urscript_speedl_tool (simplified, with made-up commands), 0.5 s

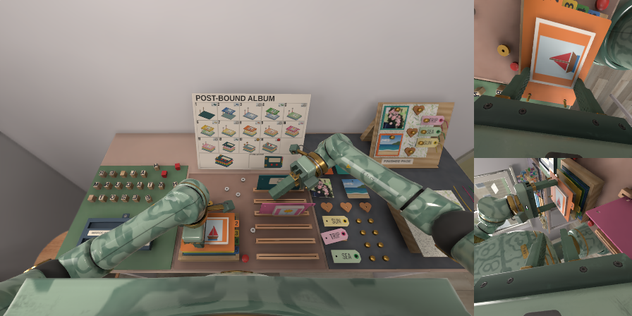R 105 499 236, -81 34 -47, 29 94 17, 26. L -104 591 164, -1 100 0, 0 0 -100, 75. Base. Head 0 54. Camera 1473, 0 81 58, 100 0 0

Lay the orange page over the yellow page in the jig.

right: speedl(in_tool([0.000, 0.000, 0.000, 0.00, 0.00, 0.00]), a=5)
right: rq_move(195)
left: speedl(in_tool([0.000, -0.001, 0.024, 0.00, 0.00, 0.00]), a=5)
left: rq_move(115)
set_base([0.000, 0.000, 0.000])
set_head([0.00, 0.00])
